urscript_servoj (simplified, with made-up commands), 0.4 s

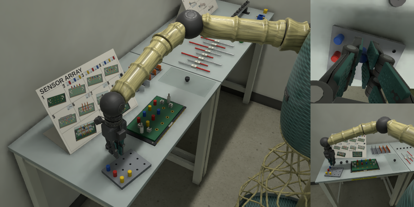R joints 95 3 72 70 100 74 -78, 818 199 90, 1 1 -100, -60 -80 -1, 11. Torso joints 711. Camera 548 1049 1058, 11 -76 -64, -99 -15 1
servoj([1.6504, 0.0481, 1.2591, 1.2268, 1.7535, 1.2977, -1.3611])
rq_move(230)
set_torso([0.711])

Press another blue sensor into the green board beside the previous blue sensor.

servoj([1.7184, 0.2112, 1.2500, 1.4502, 1.7572, 1.2956, -1.2086])
rq_move(255)
